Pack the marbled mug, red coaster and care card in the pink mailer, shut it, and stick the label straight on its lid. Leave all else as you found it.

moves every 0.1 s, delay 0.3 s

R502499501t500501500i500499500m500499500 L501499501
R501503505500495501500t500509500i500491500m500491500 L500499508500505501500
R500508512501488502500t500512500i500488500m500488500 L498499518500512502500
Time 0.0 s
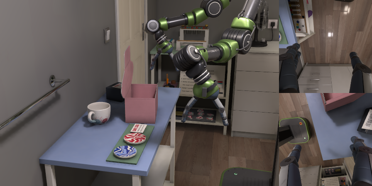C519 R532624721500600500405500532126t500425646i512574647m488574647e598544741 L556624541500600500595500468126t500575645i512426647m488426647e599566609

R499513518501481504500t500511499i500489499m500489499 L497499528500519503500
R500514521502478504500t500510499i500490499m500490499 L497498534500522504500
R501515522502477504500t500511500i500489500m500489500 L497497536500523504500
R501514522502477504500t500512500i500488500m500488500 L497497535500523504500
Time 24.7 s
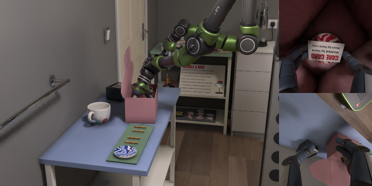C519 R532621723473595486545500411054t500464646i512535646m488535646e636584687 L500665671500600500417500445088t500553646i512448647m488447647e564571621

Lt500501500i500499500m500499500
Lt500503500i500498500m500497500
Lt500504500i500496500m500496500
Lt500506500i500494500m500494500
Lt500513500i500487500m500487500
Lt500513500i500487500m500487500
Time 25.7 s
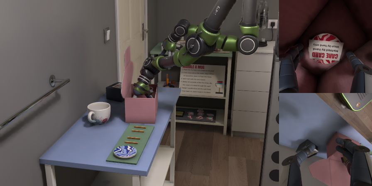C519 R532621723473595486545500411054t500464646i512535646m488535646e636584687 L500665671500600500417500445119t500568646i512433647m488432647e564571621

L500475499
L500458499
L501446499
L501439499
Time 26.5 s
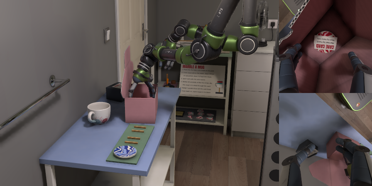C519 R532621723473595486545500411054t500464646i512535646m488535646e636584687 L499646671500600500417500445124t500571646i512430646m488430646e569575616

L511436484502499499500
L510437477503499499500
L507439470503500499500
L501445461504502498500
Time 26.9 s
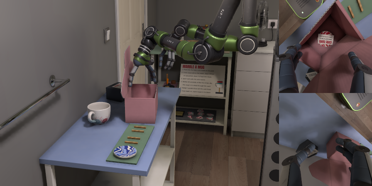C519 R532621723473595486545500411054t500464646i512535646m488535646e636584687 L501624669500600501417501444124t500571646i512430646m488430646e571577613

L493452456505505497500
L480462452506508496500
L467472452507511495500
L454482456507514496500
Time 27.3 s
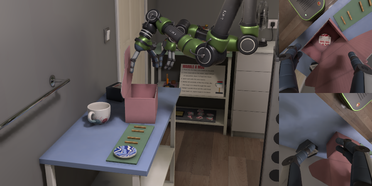C519 R532621723473595486545500411054t500464646i512535646m488535646e636584687 L503604659501600506417504445124t500571646i512430646m488430646e573579608

L446490461507517496500
L441498467506518497500
L439503473506518498500
L438508479506518499500
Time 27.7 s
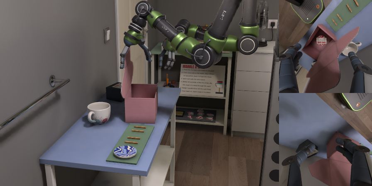C519 R532621723473595486545500411054t500464646i512535646m488535646e635584687 L491595644508599513411513457124t500571646i512430646m488430646e568578603

L438513486506517500500
L439521494506516501500
L443530502506515503500
L455541511505513506500
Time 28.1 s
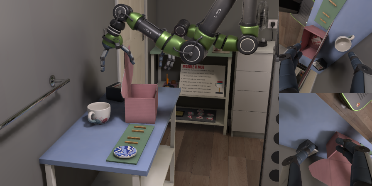C519 R532621723473595486545500411054t500464646i512535646m488535646e636584687 L473596636515597517405519476124t500571646i512430646m488430646e555574601

L467550517504511509500
L481557522504508510500
L491561524503506511500
L498563524503505512500
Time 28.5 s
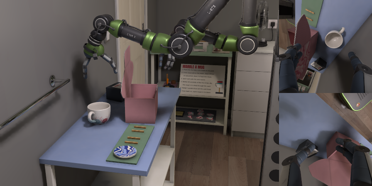C519 R532621723473595486545500411054t500464646i512535646m488535646e636584687 L451607636516597521402517497124t500571646i512430646m488430646e542566601

L502564522502504511500
L504557516501503508500
L503546510501501505500
L503528505
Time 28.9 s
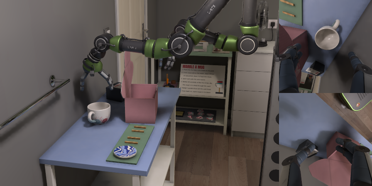C519 R532621723473595486545500411054t500464646i512535646m488535646e636584687 L447627644506597523400505505124t500571646i512430646m488430646e542566602

hold
hold
hold
hold
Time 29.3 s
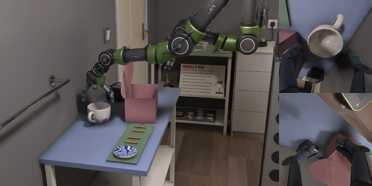C519 R532621723473595486545500411054t500464646i512535646m488535646e636584687 L447642647502597524400500506124t500571646i512430646m488430646e543566603

hold
L501508500t500504500i500496500m500496500
L501516500
L502523500
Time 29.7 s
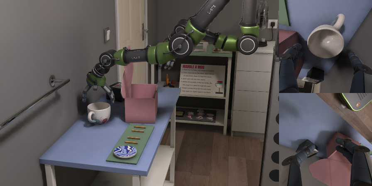C519 R532621723473595486545500411054t500464646i512535646m488535646e636584687 L448642647501597524400500506124t500571646i512430646m488430646e543567603

L502525500
L501522500
L501518500
hold
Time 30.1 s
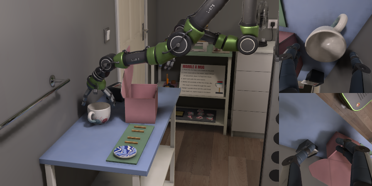C519 R532621723473595486545500411054t500464646i512535646m488535646e636584687 L448648647502597524400500506126t500575646i512426646m488426646e542565604

hold
L501500499
hold
hold
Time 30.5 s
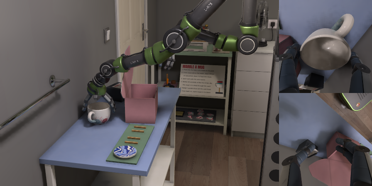C519 R532621723473595486545500411054t500464646i512535646m488535646e636584687 L448654648501597524400500506126t500575646i512426646m488426646e538562606

hold
Lt500492500i500509500m500509500
L502499500t500488500i500513500m500513500
Lt500489500i500512500m500512500
Lt500492500i500511500m500511500
Lt500500501i500500501m500500501
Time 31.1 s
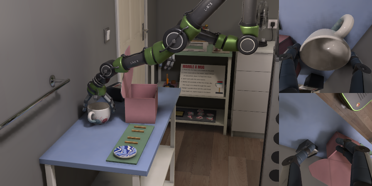C519 R532621723473595486545500411054t500464646i512535646m488535646e636584687 L448654647501597524400500506122t500570646i512431647m488432647e538562606

Lt500492503i500505502m500505502
Lt500481503i500512502m500512502
Lt500478502i500517502m500516502
Lt500479501i500519501m500519501
Li500520501m500520501
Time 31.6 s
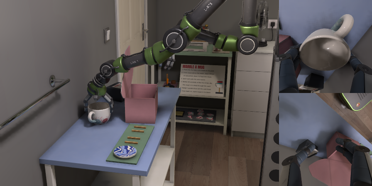C519 R532621723473595486545500411054t500464646i512535646m488535646e636584687 L448654648501597524400500506109t500564646i512439647m488439647e538562606

L502499499499500500500t500482501
hold
L502495500
L501489500
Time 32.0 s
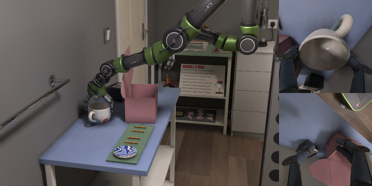C519 R532621723473595486545500411054t500464646i512535646m488535646e636584687 L448654648502597524400500506102t500559647i512439647m488440647e538562606

L500478500
L500464498
L502450494501498500500
L503440489501496500500
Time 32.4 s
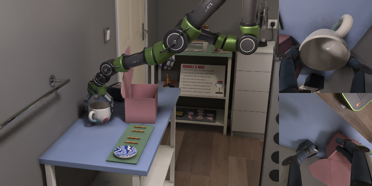C519 R532621723473595486545500411054t500464646i512535646m488535646e636584687 L448652647502597523400500506102t500559646i512440647m488440647e539562606

L505435484500494500500
L506433481500493500500
L508433479500492500500
L510434478500491500500
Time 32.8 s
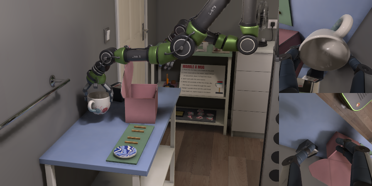C519 R532621723473595486545500411054t500464646i512535646m488535646e636584687 L448637645501597524400500504102t500559646i512440647m488440647e545568603

L514435477500490499500
L518436477500489499500
L524439478500488500500
L531442480500488500500
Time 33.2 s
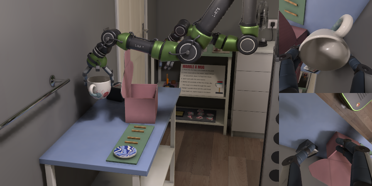C519 R532621723473595486545500411054t500464646i512535646m488535646e636584687 L450617639499597524400500496102t500559646i512440647m488440647e550572599

L540447482499487500500
L548454485499486499500
L556464491499486499500
L562475497500485499500
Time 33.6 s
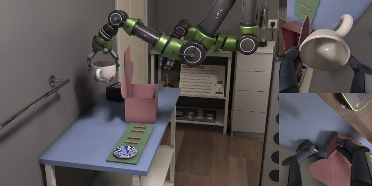C519 R532621723473595486545500411054t500464646i512535646m488535646e636584687 L458595631495597524402500480102t500559646i512440647m488440647e554574597

L565488505500485499500
L564501514499484499500
L559512526499484499500
L550521536499484499500
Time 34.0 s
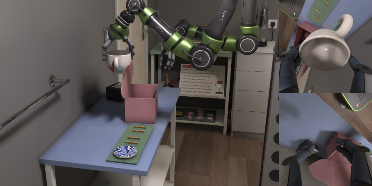C519 R532621723473595486545500411054t500464646i512535646m488535646e636584687 L477584628491597523407500464102t500559646i512440647m488440647e563578596

L539527545500485499500
L529531551500486499500
L520534554500486500500
L512535555500487500500
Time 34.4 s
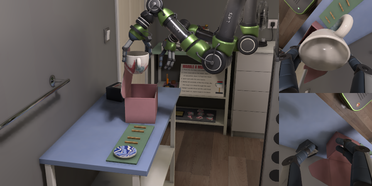C519 R532621723473595486545500411054t500464646i512535646m488535646e636584687 L496588636488597520415500447102t500559646i512440647m488440647e577582596

L505536555500487500500
L500537554501488500500
L496536547501489500500
L494534534
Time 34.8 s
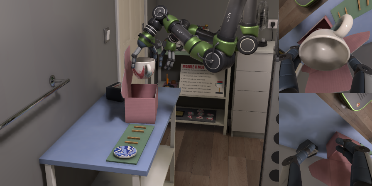C519 R532621723473595486545500411054t500464646i512535646m488535646e635584687 L502598652485597518424500435102t500559646i512440647m488440647e580582599

L494527520500496500500
hold
L499505502
hold
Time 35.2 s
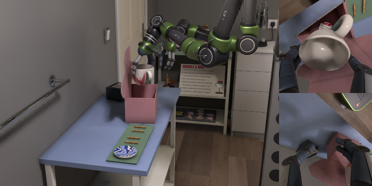C519 R532621723473595486545500411054t500464646i512535646m488535646e636584687 L501613670483597516433500426102t500559646i512440647m488440647e576579608

hold
hold
L500511498501499501500
L500524498
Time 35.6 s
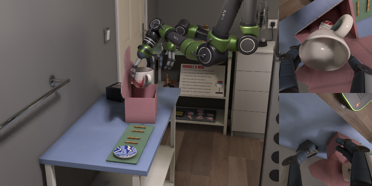C519 R532621723473595486545500411054t500464646i512535646m488535646e636584687 L500616671483597516434500425102t500559646i512440647m488440647e575579610

L500539497
L500546498
L501551499
L501552499
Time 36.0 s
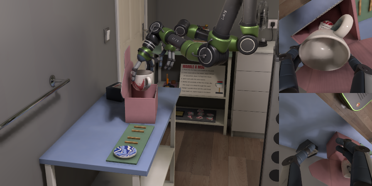C519 R532621723473595486545500411054t500464646i512535646m488535646e636584687 L500621671482597516434500425102t500559646i512440647m488440647e576579609

L502549499
L502543499
L501531499
L501520499
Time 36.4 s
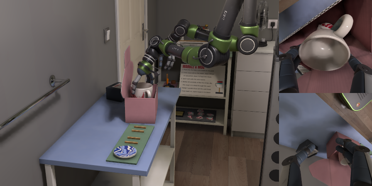C519 R532621723473595486545500411054t500464646i512535646m488535646e636584687 L500636671482597516435500424102t500559646i512440647m488440647e576579608

L501509499
L501503499
hold
hold
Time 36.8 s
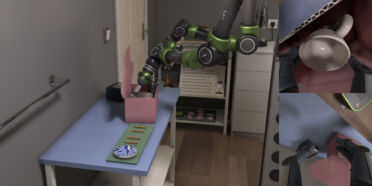C519 R532621723473595486545500411054t500464646i512535646m488535646e636584687 L500650671482597516434500424102t500559646i512440647m488440647e575579609

hold
L501499499t500491501i500510501m500510501
Lt500501500i500500501m500500501
Lt500501500i500498500m500499500
Lt500502500i500498500m500498500
Lt500503500i500497500m500497500
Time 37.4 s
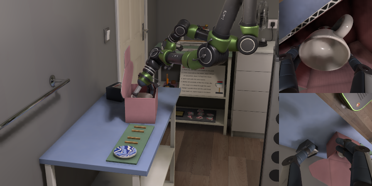C519 R532621723473595486545500411054t500464646i512535646m488535646e636584687 L500651671482597516434500424103t500560646i512439647m488440647e575579609

Lt500506500i500495500m500495500
Lt500507500
Lt500504500
hold
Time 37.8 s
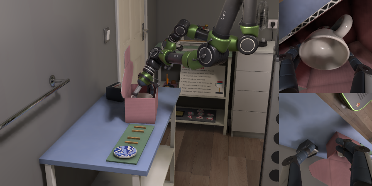C519 R532621723473595486545500411054t500464646i512535646m488535646e636584687 L500650671482597516434500424111t500563646i512435647m488436647e575579609

hold
L501493499
L501482499
L501468500
L500454500t500500499
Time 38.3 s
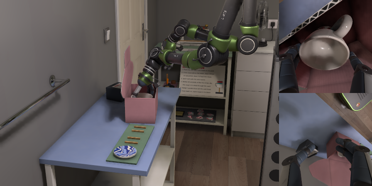C519 R532621723473595486545500411054t500464646i512535646m488535646e636584687 L500650671482597516434500424120t500569646i512432647m488432647e575579609

L501455500
L501469499
hold
hold
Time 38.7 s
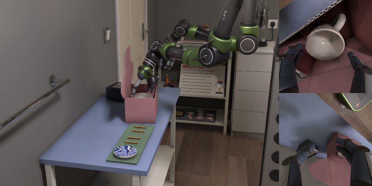C519 R532621723473595486545500411054t500464646i512535646m488535646e636584687 L500639671482597516434500425119t500569646i512432647m488432647e576579608

hold
R481488504497494500500 L500486480502503500500t500495500i500503499m500503499
R461476509495488500500 L499473460504505500500t500487500i500511499m500511499
R444466513493483499500 L498463444505507500500t500487500i500511499m500511499
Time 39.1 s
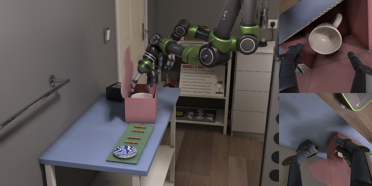C519 R532621723473595486545500411054t500464646i512535646m488535646e636584687 L500634671482597516434500424119t500569645i512432647m488432647e576580608

R440463513492481499500 L497460440506508499500t500488500i500512500m500512500
R439463513491481499500 L497460440506509499500t500487500i500512500m500513500
R439465513491481500500 L496460440506509499500t500487500i500513500m500513500
R438472510491480500500 L492460441506510500500t500488500i500512500m500513500
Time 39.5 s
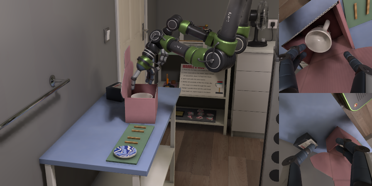C519 R519614726476594477556494418054t500464646i512535646m488535646e623584692 L499626659483596522430504428096t500556645i512443646m488443646e580582600

R440482505491481500500 L486461442506511500500t500490500i500512500m500512500
R456500496494486500500 L476464444507512500500t500495500i500505500m500505500
R475515490 L466469447507513500500t500496500i500505500m500505500
R491518489499497500500 L457477451508515500500i500502500m500502500
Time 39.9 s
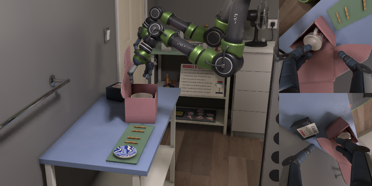C519 R498603730484591462574485434054t500464646i512535646m488535646e598578704 L497612639487594530423510437066t500541645i512458646m488459646e587584590

L454487457508516501500t500493499i500505500m500506500
L464504474506512501500t500498500i500501500m500501500
L479517492504507501500t500501500i500501500
L493518503
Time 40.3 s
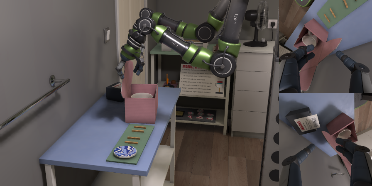C519 R489606728488589457579482442054t500464646i512535646m488535646e587572708 L487603624493592539415515449056t500537645i512463646m488464646e582584588

hold
L502503503
hold
L501500500
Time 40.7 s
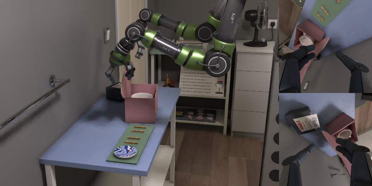C519 R489607727488589457580482442054t500464646i512535646m488535646e587572708 L477607618497589545410517460053t500535645i512465646m488465646e575582587

hold
hold
hold
hold
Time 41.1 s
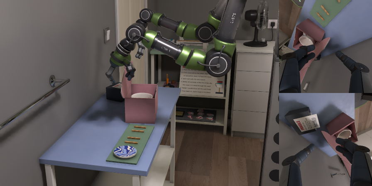C519 R489607727488589457580482442054t500464646i512535646m488535646e588572708 L477607619497589545410517460054t500536645i512465646m488465646e576582587

R501499499
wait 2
R500506495t500505500i500496501m500496501 L502507503t500495500i500505500m500505500
R500513491500501501500 L502514507
R500519488t500505500i500495500m500495500 L503520510500500499500t500495500i500505500m500505500
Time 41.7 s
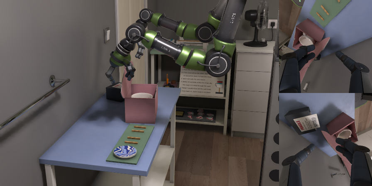C519 R489607727488589457580482442054t500464646i512535646m488535646e588572708 L477607619497589545410517460054t500536645i512465646m488465646e576582587

R501520488t500505500i500495500m500495500 L502520511t500495500i500505500m500505500
R500521488t500505500i500495500m500495500 L502521510t500495500i500505500m500505500
R500520489t500505500i500495500m500495500 L502520510t500495500i500505500m500505500
R500514493t500505500i500495500m500495500 L502514507t500496500i500505500m500505500
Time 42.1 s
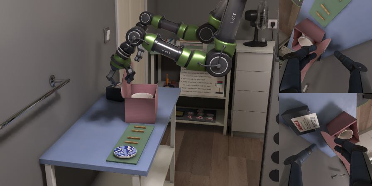C519 R489612724487589457579483442044t500469646i512530647m488530647e589573706 L477612621497589545410518460044t500531645i512470647m488470646e577583588

R501507496t500505500i500495500m500495500 L502507504t500496500i500505500m500505500
Rt500505500i500495500m500495500 Lt500496500i500505500m500505500
Rt500505500i500495500m500495500 Lt500496500i500505500m500504500
Rt500505500i500495500m500495500 Lt500496500i500505500m500505500
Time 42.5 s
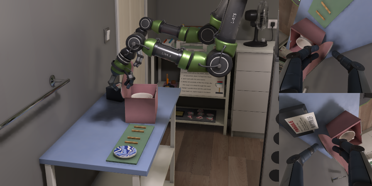C519 R488618721487589457579483441032t500475646i512524647m488524647e590574705 L478618624498589545410518460032t500525645i512476647m488476646e578583588

Rt500505500i500495500m500495500 Lt500496500i500505500m500504500
Rt500505500i500495500m500495500 Lt500496500i500505500m500505500
Rt500505500i500495500m500494500 Lt500496500i500505500m500505500
Rt500505500i500495500m500494500 Lt500496500i500505500m500505500
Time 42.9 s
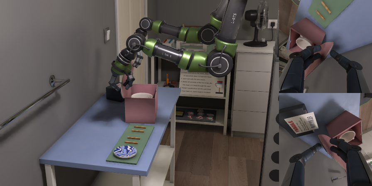C519 R488618721487589457579483441020t500481646i512518647m488519647e590574704 L478618624498589545410518460022t500520645i512481647m488481646e578583588

Rt500505500i500495500m500494500 Lt500496500i500505500m500505500
Rt500500499i500495500m500499499 Lt500496500i500505500m500505500
R502500500499501500500i500494500m500500499 L502499499500499500500t500501500i500505500m500500499
R508500499499508499500i500494500 L507499499500493499500i500505500m500500499
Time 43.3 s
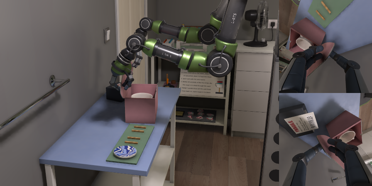C519 R488618721487589457579483441011t500486646i512513647m488514647e590574704 L478618624498589545410518460013t500516645i512486647m488486647e578583588

R514499497498515498500t500502499i500499499m500497499 L514500499501485498500i500505500
R520499495498521498500t500505498i500499498m500494498 L520500501502480497500t500495499i500501499m500504499
R521499494497523498500t500508497i500497497m500492497 L523499502502477497500t500492498i500502498m500507499
R521499493497523497500t500509497i500496498m500492497 L523499503502477497500t500491497i500502498m500507498
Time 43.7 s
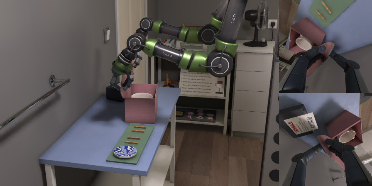C519 R489618721486589456577482438008t500486645i512506647m488515647e591574704 L479618624496589545412518456009t500516645i512493647m488486647e579583588

R520499492497523497500m500492497 L522500505503476497500m500508497
R520499489497523497500t500507498 L521500507503477497500i500502499
R520499487496524498500m500491497 L521500508503477497500m500509497
R520499485496524498500 L522500511504477497500
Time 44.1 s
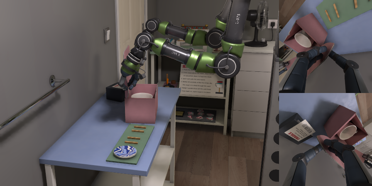C519 R496618719477588458557478421003t500488644i512504644m488514647e598578700 L486618625488588545427522436005t500513645i512496645m488487647e586584587

R519500482495523498500 L522500513504476497500
R518500479495522498500 L522500516505477497500
R517500477494522498500 L521500519505478497500
R515500472494519499500 L520500523506481498500
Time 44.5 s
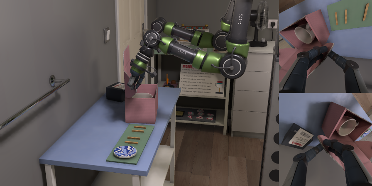C519 R502618715468587462533473410002t500489644i512503644m488514647e606581696 L492618628478587544447527419003t500512644i512497644m488487647e591584586

R514500468493516499500 L519500528507484498500i500501500
R511501464492513501500i500498499m500492497 L517501532507487499500
R509503464492511503500 L516503533508489501500i500502499
R510509470494508509500i500495498m500495498 L515509527507492508500t500495499i500503499
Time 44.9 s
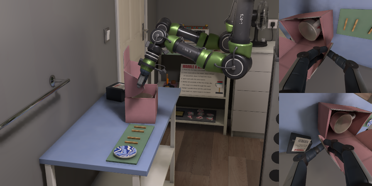C519 R507618707461585466510467406001t500490644i512503644m488512647e613583693 L499618634470585542470534411001t500511644i512497644m488489647e594585585

R512515479497506516500 L516515518506494515500i500504498
R515520488499503521500i500493497m500498500 L517520509505497521500i500506498m500503499
R515522493501501524500 L517522503504499523500i500507497
R514523497502500524500i500491496m500499500 L515523500503500524500i500508496
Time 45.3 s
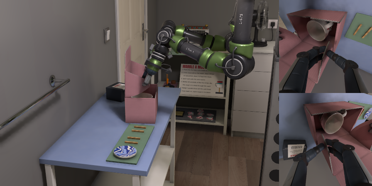C519 R509619696454581465500460408000t500490644i512505645m488509646e619584690 L504619644463582545480540410000t500511644i512495645m488492646e596585584

R512525499502499524500 L512524498503501524500
R510526503503499524500 L510525495502502524500
R509525505504499522500 L508525494501502522500
R507518504503499516500 L506517495500502516500
